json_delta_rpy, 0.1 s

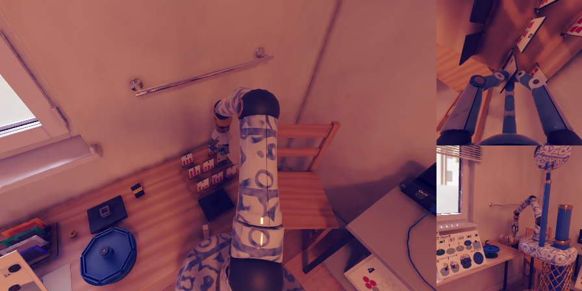R 567 -218 837, 4 -1 -100, 100 3 4, 0, tips 0 -9 146, 5 4 146, -6 4 145. Base. Head -29 46. Camera 12 112 1549, 61 -34 -72, -49 -87 0

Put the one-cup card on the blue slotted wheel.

{"arm": {"position": {"x": -8.0, "y": 2.4, "z": 23.4}, "rotation": {"roll": -1.3, "pitch": -5.5, "yaw": 1.5}, "grip": 0.14}}
